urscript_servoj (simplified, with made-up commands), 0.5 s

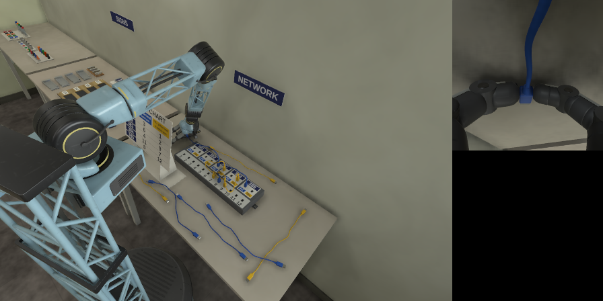R joints 19 82 30 86 -52 12 -105, 786 114 6, 18 30 -93, -77 63 6, 12, tips 0 -20 158, 30 125 157, 0 15 161, -30 125 157. Torso joints 773. Base. Camera -250 -558 1050, 68 26 -69, 41 -91 6
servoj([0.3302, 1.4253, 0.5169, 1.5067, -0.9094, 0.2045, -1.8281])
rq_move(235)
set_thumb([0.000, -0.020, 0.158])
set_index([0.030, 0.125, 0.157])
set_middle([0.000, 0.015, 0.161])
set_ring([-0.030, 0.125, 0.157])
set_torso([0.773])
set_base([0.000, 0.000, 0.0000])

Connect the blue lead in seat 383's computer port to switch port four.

servoj([0.3372, 1.3941, 0.5250, 1.5339, -0.9057, 0.2173, -1.8260])
rq_move(255)
set_thumb([0.000, -0.015, 0.155])
set_index([0.030, 0.118, 0.163])
set_middle([0.000, 0.005, 0.155])
set_ring([-0.030, 0.116, 0.164])
set_base([0.000, 0.000, 0.0002])
